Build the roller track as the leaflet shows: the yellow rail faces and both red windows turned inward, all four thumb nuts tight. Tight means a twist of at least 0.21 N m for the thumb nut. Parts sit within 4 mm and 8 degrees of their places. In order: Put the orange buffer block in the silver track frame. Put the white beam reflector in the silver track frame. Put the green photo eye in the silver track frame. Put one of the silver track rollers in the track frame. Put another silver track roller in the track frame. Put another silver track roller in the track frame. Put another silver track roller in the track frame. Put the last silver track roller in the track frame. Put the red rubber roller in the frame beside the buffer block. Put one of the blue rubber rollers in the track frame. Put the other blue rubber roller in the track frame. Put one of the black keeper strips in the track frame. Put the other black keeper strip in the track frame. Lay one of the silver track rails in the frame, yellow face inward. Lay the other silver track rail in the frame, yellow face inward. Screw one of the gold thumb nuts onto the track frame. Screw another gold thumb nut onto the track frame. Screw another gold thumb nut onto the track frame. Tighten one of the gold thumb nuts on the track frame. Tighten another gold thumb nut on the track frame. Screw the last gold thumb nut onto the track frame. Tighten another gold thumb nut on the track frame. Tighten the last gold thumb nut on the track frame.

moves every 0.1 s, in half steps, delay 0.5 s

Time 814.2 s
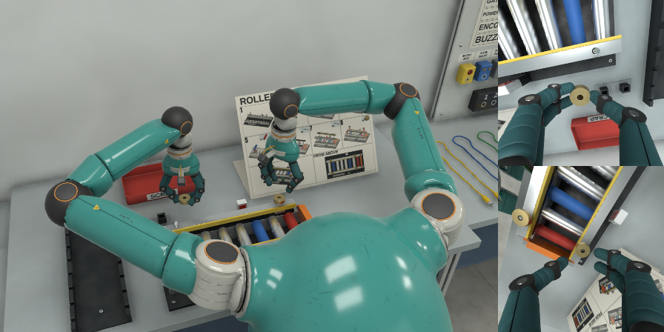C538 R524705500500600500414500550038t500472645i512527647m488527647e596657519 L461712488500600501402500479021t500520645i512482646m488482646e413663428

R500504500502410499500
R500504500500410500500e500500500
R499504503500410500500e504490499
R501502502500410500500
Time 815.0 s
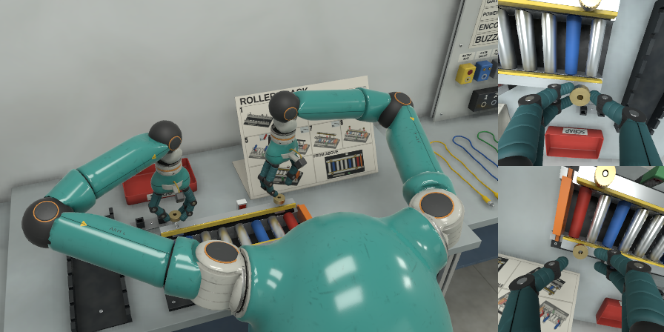C538 R524707500500600500432500427038t500472645i512527647m488527647e595662521 L459713478500600500407501464021t500520645i512482646m488482646e411662420

R500504500500410500500
R500504500500410500500
R501504502500408500500e499512503
R500504500500408500500e504490499
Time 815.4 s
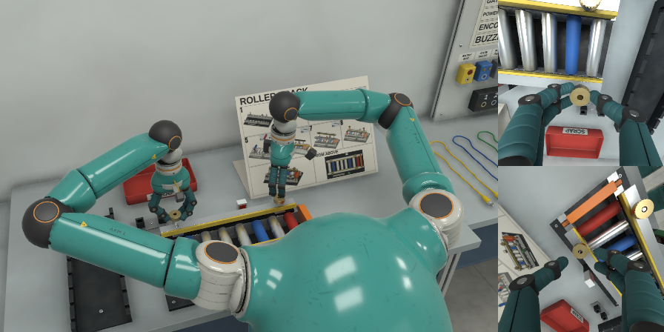C538 R524707500500600500493500400038t500472645i512527647m488527647e594663521 L459712478500600500407501464021t500520645i512482646m488482646e411662420

R500504500500408500500e501488497
R500502500500414500500
R499508503500424500500
R499516503500446500500
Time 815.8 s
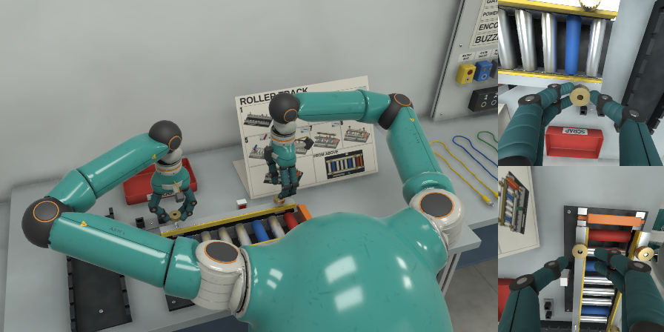C538 R524708501500600500557500418038t500472645i512527647m488527647e594665521 L459713478500600500407500464021t500520645i512482646m488482646e411662420

R500522500500468500500
R500514500500486500500
R500504500
hold
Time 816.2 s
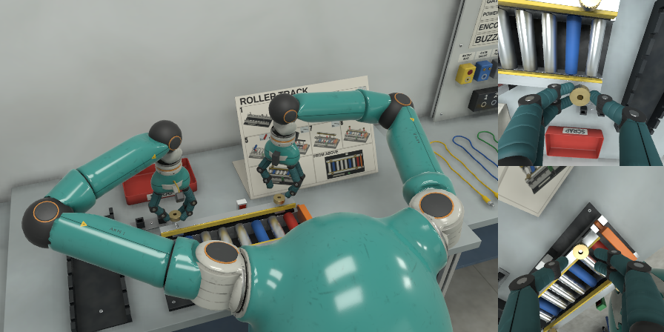C538 R524709501500600500593500463038t500472645i512527647m488527647e594664521 L459712478500600500407501464021t500520645i512482646m488482646e411662420

hold
hold
L500502500
L498506501
